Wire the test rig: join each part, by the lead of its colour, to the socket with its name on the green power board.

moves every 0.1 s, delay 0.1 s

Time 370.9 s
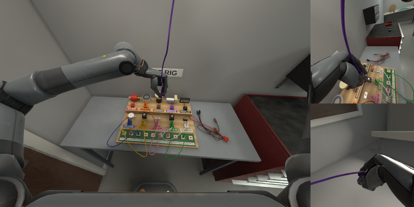C550 R512483346450553569433426509000t516538623i525559626m506547621r486542556e606543289 L506586338521594473419501441002t517465623i524448624m506445624r487460559e397553293 E500549

R522548501487501494500 L490508508
R521549502487501494500m500500501 L487510508501501499500r500499499
R519549502486500494500e514512481 L486511509502501499500
R518549503486500494500e511510482 L485512510502501499500
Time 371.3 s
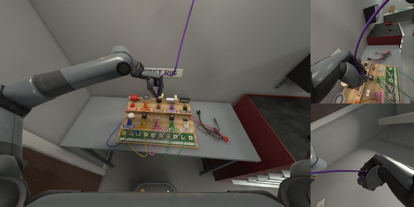C550 R522505346456569557428435523000t516538623i525559626m506547621r486542556e613551280 L501589341522594474418503442002t517465623i524448624m506445624r487459557e395555291 E500549

R516549504487501494500e509511484 L485513510502501499500e498503497
R515551505487501494500e507512486 L484514509502501499500e494504494
R514552506487501495500e505511489 L483514508502501499500
R511552507488501496500e503511492 L483514508502501500500
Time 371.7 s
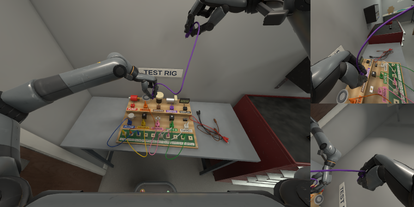C550 R529528348463583542423447536000t516538623i525559626m506547621r486542556e618556272 L494596345523594476417506444002t517465623i524448624m506445624r487458557e392558289 E500549

R509552508488501496500i498481492m500501501e503510492 L483513508502501500500
R507552509489502496500 L482514507503501500500
R505553510490502496500 L482513506503501500500
R502553511490501497500 L483514504503501501500
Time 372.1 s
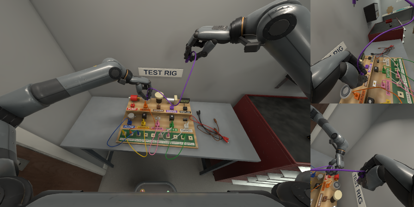C550 R534551351469591527421459546000t516538623i525559626m506547621r486542556e619562269 L487602349523595479417509445002t517465623i524448624m506445624r487458557e390560285 E500549

R501553512490502497500 L482513505503500501500
R499553513490502497500 L483513504503500501500t501480493i499511496r500499500
R497553514490502498500 L484512503
R495551514491502498500t504521491i498480492m500502501 L486511502502501501500
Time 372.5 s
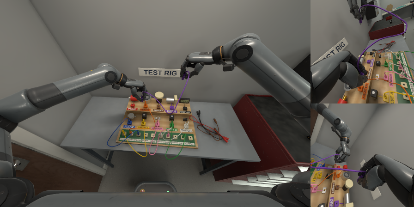C550 R535575356473595513421470553000t516538623i525559626m506547622r486542556e617568270 L479608351522596484416510446002t517465623i524448624m506445624r486458557e387561282 E500549

R495552514492502498500 L487510502503501501500
R494551515493502498500 L488509501
R493552516492503498500 L489508501502500501500
R493545514493503498500 L491506501
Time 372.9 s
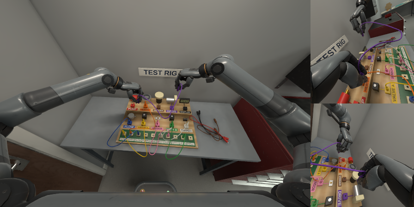C550 R532598362476597501421480558000t516538623i525559626m506547622r486542556e612576275 L473613352521597487415511448002t517466623i524448625m506445624r486457557e385562279 E500549

R494538512495502498500 L494505500
R496527509497501498500e491506508 L495503500501500500500
R497518505498501499500m500502502e495503506 L496503500
R499508502499501500500 L498501500
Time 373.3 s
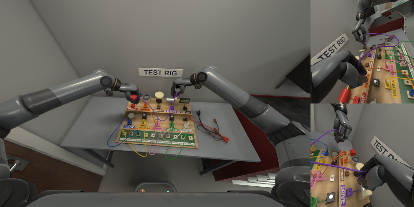C550 R530615367479597493423487562000t516538623i525559626m506547622r486542556e606581280 L470615352520597488415511448002t517466623i524448625m506445624r486457557e384563277 E500549

L499500500
hold
hold
hold
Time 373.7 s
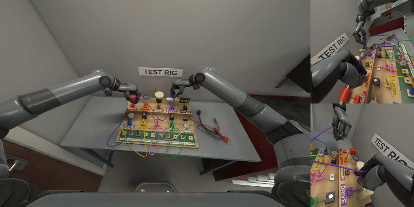C550 R530617368478597492423488563000t516538623i525559626m506548622r486542556e605581281 L469615352520597489415511448002t517466623i524448625m506445624r486457557e384562277 E500549

hold
R500500500
hold
hold
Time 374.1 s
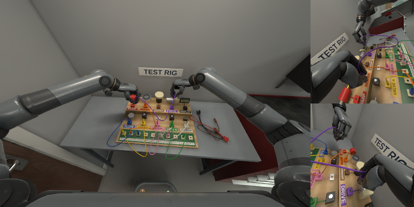C550 R530617368479597492423488563000t516538623i525559626m506548622r486542556e605581281 L469615352520597489415511448002t517466623i524448625m506445624r486457557e384562277 E500549

R500501500t505520492i498479491m500503502
R500506499
R500513498
R501523498
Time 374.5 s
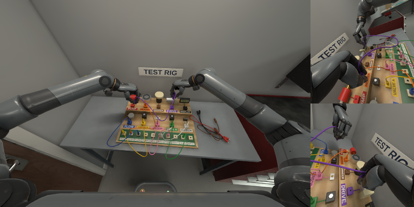C550 R530619368479597492423488563000t517538623i525559626m506548622r486542556e605581281 L469615352520597489415511448002t517466623i524448625m506445624r486457557e384562277 E500549

R501531499
R501532499500501501500
R501527499
R500520499500500500500
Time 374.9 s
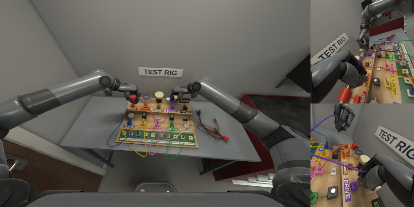C550 R530631367478597492424488564000t517538623i525559626m506548622r486542556e604586279 L469615352520597489415511448002t517466623i524448625m506445624r486457557e384562277 E500549

R499513500
R500509500
R500507499i498478491m500504503
R500506499
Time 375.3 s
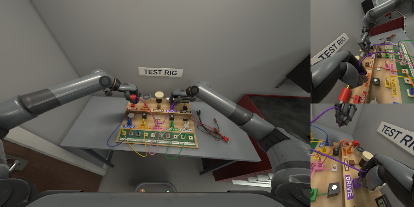C550 R530637367478597493424487563000t517538623i525559626m506548622r486542556e603589279 L469615352520597489415511448002t517466623i524448625m506445624r486457557e384562277 E500549

R500506499
R500505500i498480491m500504502
hold
hold
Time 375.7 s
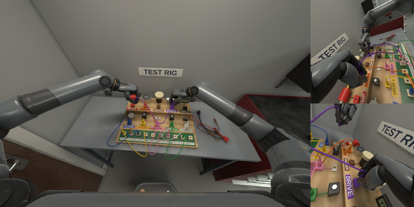C550 R530637368478597493424487563000t517538623i525559626m506548623r486542556e602589279 L469615353520597489415511448002t517466623i524448625m506445624r486457557e384563277 E500549

hold
R500505499500500499500t505525489i498475489m500502501
R500507498501500499500t505526488m500501501
R500508497502500499500i498474488
R501509497
